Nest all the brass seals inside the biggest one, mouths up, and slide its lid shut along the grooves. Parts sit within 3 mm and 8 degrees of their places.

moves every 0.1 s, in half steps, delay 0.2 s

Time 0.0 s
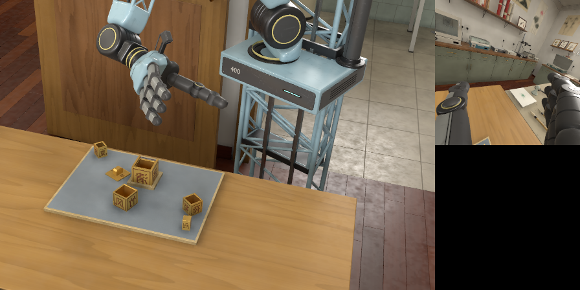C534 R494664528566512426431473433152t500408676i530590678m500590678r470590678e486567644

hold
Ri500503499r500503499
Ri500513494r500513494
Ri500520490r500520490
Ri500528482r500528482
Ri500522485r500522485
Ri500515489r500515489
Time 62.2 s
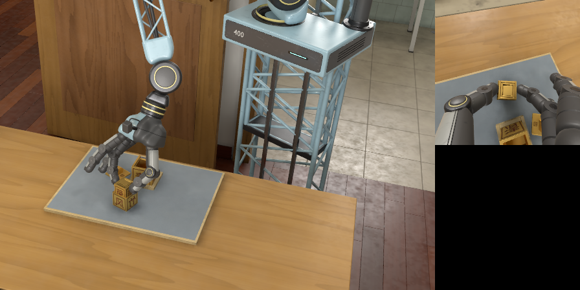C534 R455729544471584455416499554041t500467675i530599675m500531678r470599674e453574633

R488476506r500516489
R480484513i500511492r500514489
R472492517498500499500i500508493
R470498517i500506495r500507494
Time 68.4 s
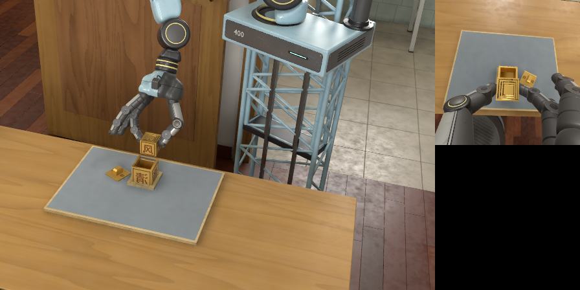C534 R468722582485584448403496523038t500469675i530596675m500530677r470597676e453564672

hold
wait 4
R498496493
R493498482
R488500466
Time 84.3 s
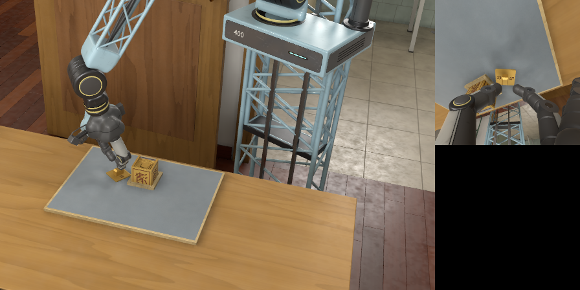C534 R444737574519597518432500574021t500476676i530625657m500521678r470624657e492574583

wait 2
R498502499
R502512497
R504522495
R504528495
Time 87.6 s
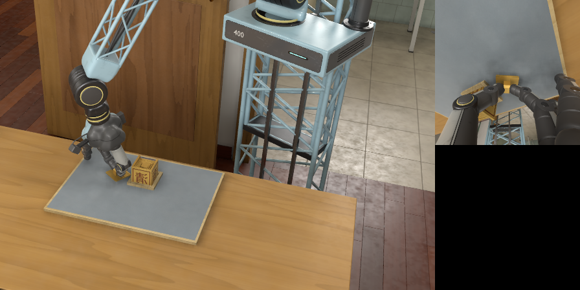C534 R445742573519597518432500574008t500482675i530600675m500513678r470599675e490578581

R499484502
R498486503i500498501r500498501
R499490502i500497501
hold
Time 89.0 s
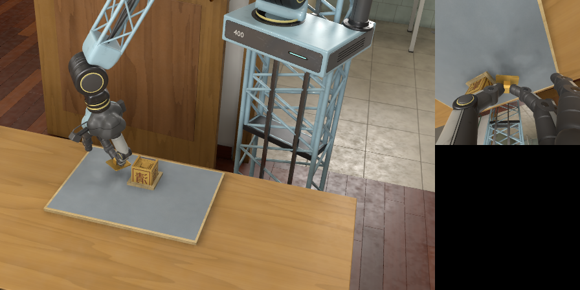C534 R445732575518597518430500572008t500482675i530595676m500513678r470595676e494570585

R527472523501478498500
R529486522501476498500
R528496519501476498500
R531498516500476500500
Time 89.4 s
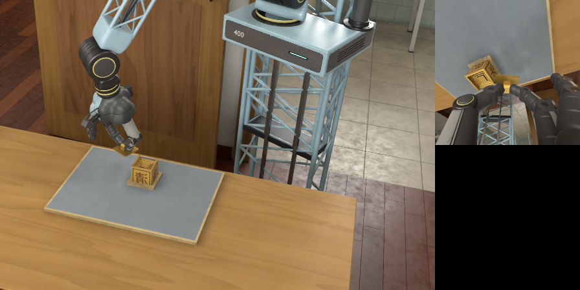C534 R451725580515597521420500560008t500482675i530595676m500513678r470595676e499562588

R534498515500476500500
R535500514500476500500
R534502511501476498500
R536504509501476498500
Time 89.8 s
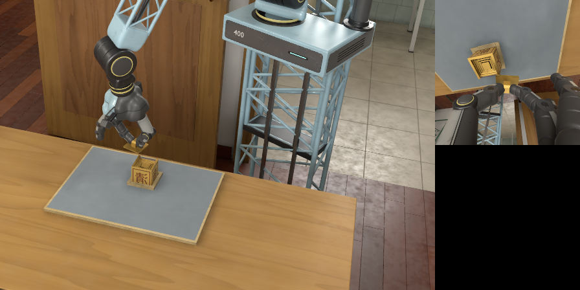C534 R458725583511597523410500544008t500482675i530595676m500513678r470595676e503558589

R537510508500478500500
R535516507500480500500
R526518502500484500500
R517518500500490500500
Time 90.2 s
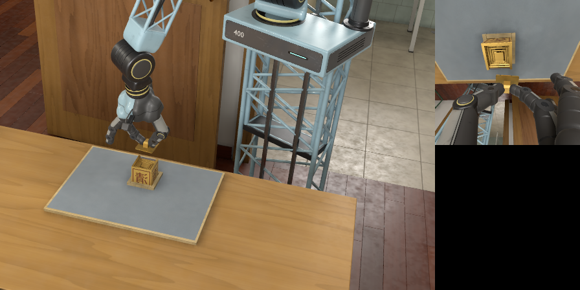C534 R465727585507597525404500528008t500482675i530595676m500513678r470595676e507557588

R507512500
R502508501
R500502500500500500500
R500500500
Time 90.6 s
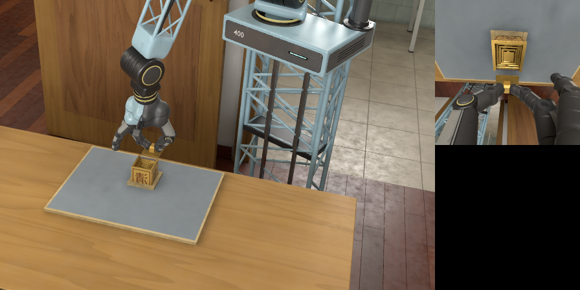C534 R468731585506597525403500524008t500482675i530595676m500513678r470595676e507559586

hold
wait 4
R498498496498498499500
R498498493
R497498490
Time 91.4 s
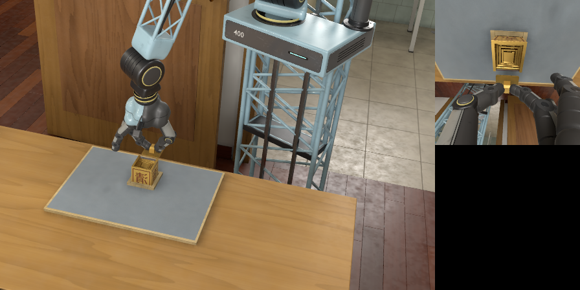C534 R468731585506597525403500523008t500482675i530595676m500513678r470595676e507559586

R498498489
R497498490
R498500493
R498500493
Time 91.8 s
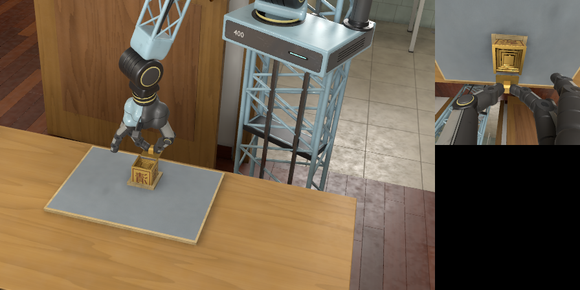C534 R467730583507597525403501523008t500482675i530595676m500513678r470595676e507559586

R499500492
hold
hold
hold
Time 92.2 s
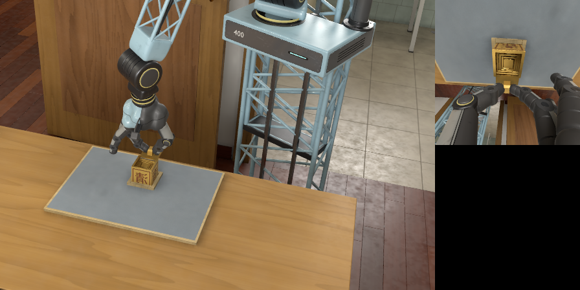C534 R467731581506597525403501523008t500482675i530595676m500513678r470595676e507560586

R499498494
R497498488
R496500479
R494500475
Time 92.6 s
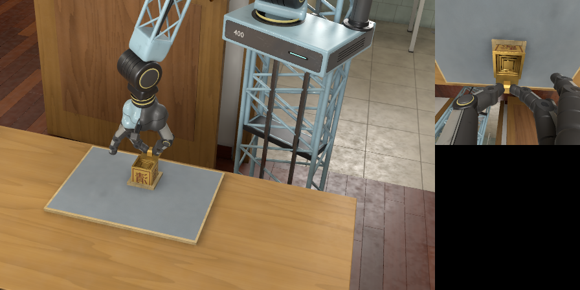C534 R466731580506597524403501523008t500482675i530595676m500513678r470595676e507560585

R493500472
R493498472
R494498475
R494498478
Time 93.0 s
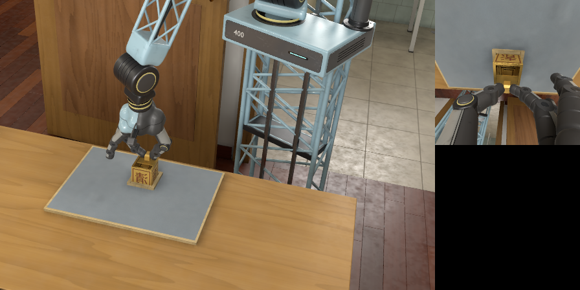C534 R465731574507597525403501523008t500482675i530595676m500513678r470595676e508562583

R494500481
R498500486
R497498490
R499498494
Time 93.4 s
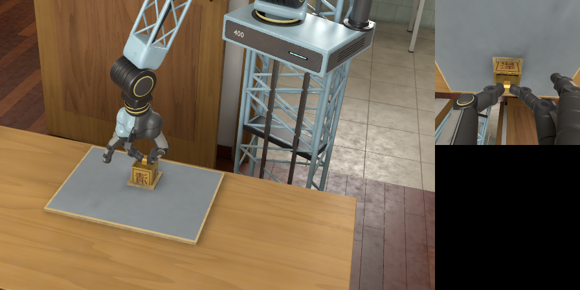C534 R464731570507597525403501523007t500482675i530595676m500513678r470595676e508563582

hold
R500500500
hold
hold
R500502500t500506498m500491497
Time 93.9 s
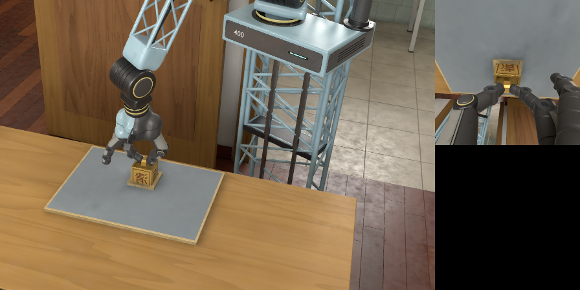C534 R464731569506597525403501523007t500482675i530595676m500513678r470595676e508563582

Rt500499500m500499500
R500502500m500501500
Rt500499500
Rt500499500m500501500
Rt500498500
R500496500t500494500i500502499m500505499r500502499
R500488500t500489500i500515492m500511499r500515492
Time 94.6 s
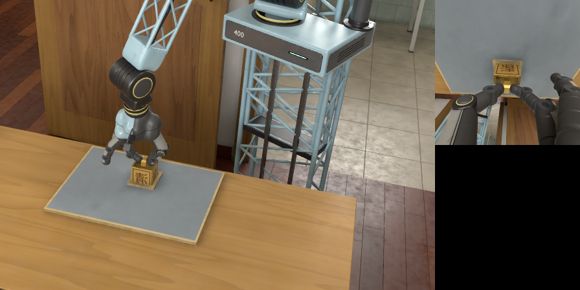C534 R464731569507597524403501523012t500481675i530595676m500516678r470595676e508564582

R502478501t500485501i500520489m500513500r500520489
R502472504498500499500t500487501i500520488m500509501r500522486
R501466508492500501500t500496501i500515489r500516489
R502462511482500504500t500501500i500510491r500511491
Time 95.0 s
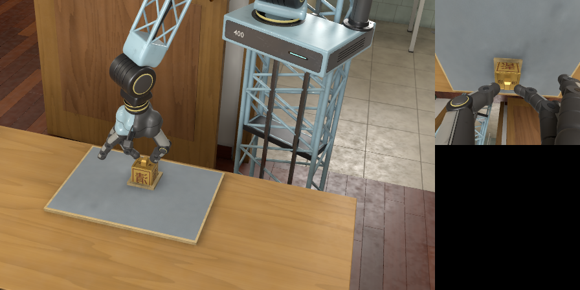C534 R464727570507597524403501523035t500468676i530613666m500527678r470613667e509560584

R504460515474500508500i500507494
R506462519470500507500i500505496r500503497
R506468519470500507500r500505496
R503474520472500507500t500501500r500505496
